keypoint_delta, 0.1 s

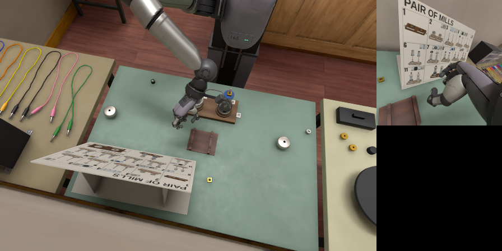R 7 706 316, 16 94 -31, -89 0 -46, 19, tips 13 17 91, 14 61 92, 5 36 62, -8 34 55. Base. Camera 897, 1 91 41, 100 -2 0

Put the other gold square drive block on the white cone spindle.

R557543483491501492487501501t500500500i500500500m500500500r500499500 B500500500
